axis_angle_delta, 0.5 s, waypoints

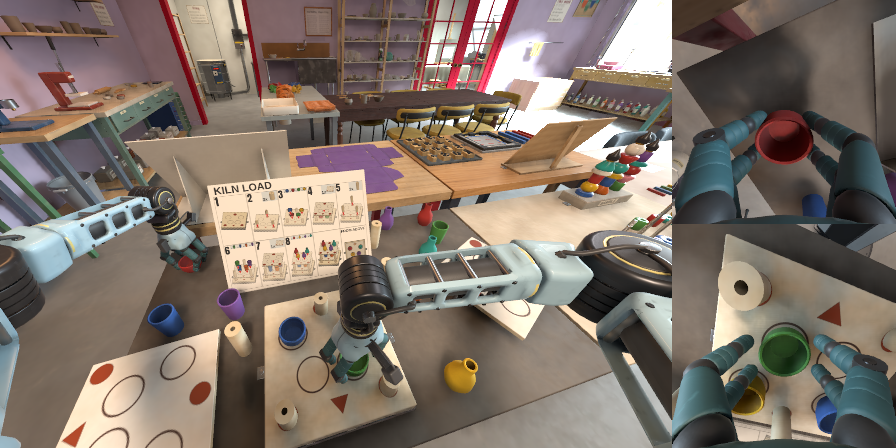R 319 -10 76, 0 0 -100, -63 78 0, 62, tips 19 -39 131, 19 39 131, -19 39 131, -19 -38 131. L 545 484 37, -1 0 -100, -3 -100 0, 35, tips 19 26 130, 19 -25 131, -19 -27 131, -19 27 131. Base. Camera 140 10 552, 77 7 -63, 9 -100 0

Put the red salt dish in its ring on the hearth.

right position: 3.2 -3.3 3.6; rotation: 0.44 0.25 -0.86 21.2; gripper: 6.5; thumb: 0.0 -0.3 0.0; index: 0.0 0.3 0.0; middle: 0.0 0.3 0.0; ring: 0.0 -0.3 0.0
left position: -1.9 -3.0 11.9; rotation: 0.00 -0.01 -1.00 9.4; gripper: 2.0; thumb: 0.0 -1.3 -0.3; index: 0.0 2.0 -0.7; middle: 0.0 2.2 -0.7; ring: 0.0 -2.1 -0.6
base: 0.0 0.0 0.0
